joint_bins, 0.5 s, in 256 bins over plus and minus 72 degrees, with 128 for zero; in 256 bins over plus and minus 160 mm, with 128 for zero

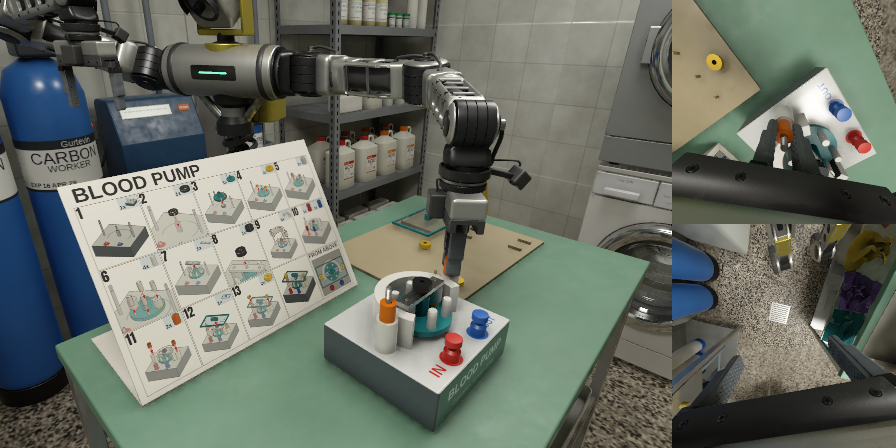R joints 122 52 -90 128 -59 98 -102, 295 -172 314, 0 0 -100, 0 100 0, 110. L joints 92 72 -100 58 95 -84 -91, 437 587 133, 0 0 -100, 97 23 0, 19. Torso joints 475. Base. Camera 1026 580 440, -88 -26 -40, -29 96 1

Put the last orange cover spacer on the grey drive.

128 128 128 128 128 128 128 255 128 127 128 127 128 127 128 78 128 128 128 128
